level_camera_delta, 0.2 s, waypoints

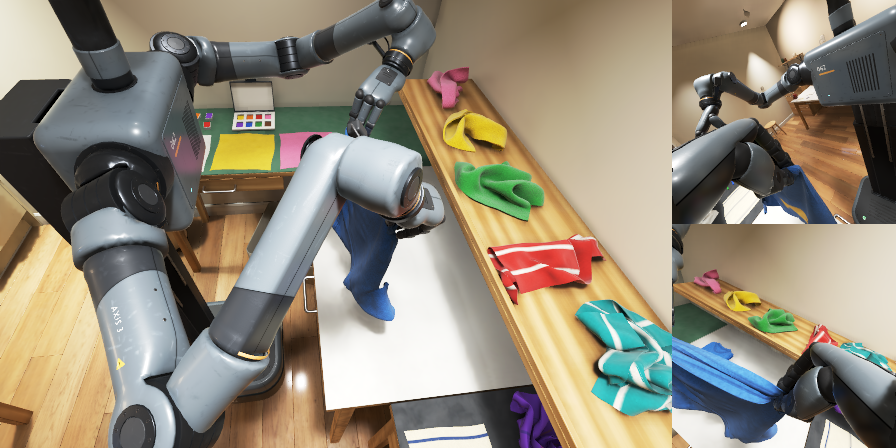R 125 416 362, -17 94 31, 96 9 27, 0, tips 15 38 124, 24 50 125, 6 49 125, -13 47 121. L 65 413 624, -29 95 -14, 39 25 88, 0, tips 16 -39 124, 24 -51 125, 6 -50 126, -13 -48 121. Base. Camera 1721, 4 77 64, 100 -5 0

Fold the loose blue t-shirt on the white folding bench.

R500500500t508540478i498475487m500488493r500500500 L500500500t507462479i498523488m500514492r500500500 B500500500
